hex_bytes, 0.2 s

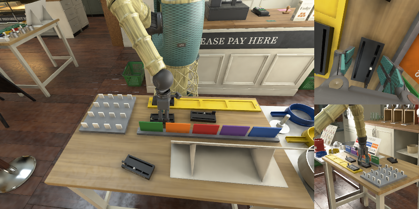R 3 583 516, 0 100 0, -5 0 -100, 74. Base. Camera 1408, -4 69 72, 100 6 0

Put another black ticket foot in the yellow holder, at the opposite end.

8037FC80380080080096B800800800
